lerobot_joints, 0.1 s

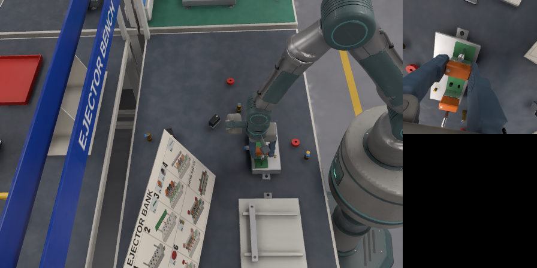R joints -4 33 127 -1 21 85, 450 27 68, -1 -1 -100, 99 17 -1, 43. Torso joints 270. Base. Camera 442 728 1227, 15 -54 -83, -98 -18 -6
{"j1.pos": -3.8, "j2.pos": 32.9, "j3.pos": 126.7, "j4.pos": -0.8, "j5.pos": 20.8, "j6.pos": 85.0, "grip.pos": 48, "t1.pos": 269.6, "forward.pos": 0.0, "left.pos": 0.0, "turn_left.pos": 0.0}

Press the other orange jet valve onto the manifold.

{"j1.pos": -3.8, "j2.pos": 34.3, "j3.pos": 126.9, "j4.pos": -0.8, "j5.pos": 18.9, "j6.pos": 84.9, "grip.pos": 37, "t1.pos": 269.1, "forward.pos": -0.1, "left.pos": 0.2, "turn_left.pos": 0.0}
